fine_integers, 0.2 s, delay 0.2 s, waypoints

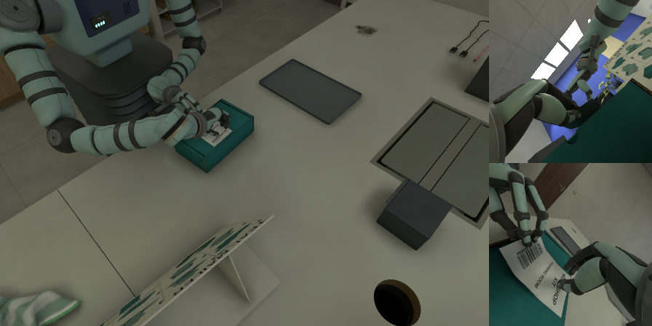R 519 -18 839, 0 34 -94, 2 94 34, 19, tips 12 24 105, 18 55 105, 3 55 105. L 434 -23 841, 90 -7 -42, -42 3 -91, 0, tips 14 -34 104, 19 -41 105, 3 -43 103. Base. Camera 978 -438 1470, -40 46 -79, 78 63 -3
51937,-1752,83938,318,30931,5403,1874,1246,2370,10468,1764,5481,10486,330,5529,10530,43433,-2300,84064,-14773,15849,-10140,0,1360,-3365,10427,1859,-4116,10524,308,-4314,10290,0,0,0

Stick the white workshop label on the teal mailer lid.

51892,-1753,82519,337,30922,5391,1850,1272,2392,10432,1762,5500,10490,333,5624,10507,43458,-2254,84074,-14776,15854,-10136,0,1604,-4358,10131,1666,-3349,10234,415,-4040,10140,-3,2,4
